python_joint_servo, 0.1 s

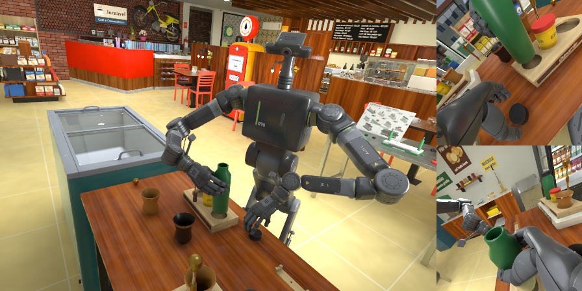R joints 45 40 -56 93 122 -65 -4, 356 -41 198, -72 52 -46, 59 81 0, 58, tips 16 11 125, 21 84 125, 4 86 125, -13 85 122, -28 81 109. L joints 50 54 -91 128 19 -54 56, 324 120 55, 0 0 -100, -82 57 -1, 70, tips 15 -4 125, 21 -89 125, 4 -89 125, -13 -90 122, -28 -91 108. Torso joints 374. Base. Camera 1091 396 703, -78 -50 -38, -57 81 10
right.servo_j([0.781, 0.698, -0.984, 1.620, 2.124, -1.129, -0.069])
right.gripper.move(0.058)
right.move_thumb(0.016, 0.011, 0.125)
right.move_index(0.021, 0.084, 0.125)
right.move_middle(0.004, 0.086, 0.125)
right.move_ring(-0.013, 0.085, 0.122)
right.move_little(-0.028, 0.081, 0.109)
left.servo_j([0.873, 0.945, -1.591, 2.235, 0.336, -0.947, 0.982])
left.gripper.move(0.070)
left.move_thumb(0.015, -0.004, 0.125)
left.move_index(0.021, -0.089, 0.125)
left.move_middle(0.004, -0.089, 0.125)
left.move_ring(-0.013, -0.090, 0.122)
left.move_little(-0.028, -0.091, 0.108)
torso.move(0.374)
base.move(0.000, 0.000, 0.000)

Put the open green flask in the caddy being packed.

right.servo_j([0.757, 0.688, -0.996, 1.607, 2.119, -1.130, -0.106])
right.gripper.move(0.043)
right.move_thumb(0.018, 0.048, 0.116)
right.move_index(0.021, 0.064, 0.122)
right.move_middle(0.004, 0.073, 0.123)
right.move_ring(-0.012, 0.079, 0.121)
left.move_thumb(0.015, -0.005, 0.125)
left.move_ring(-0.012, -0.090, 0.122)
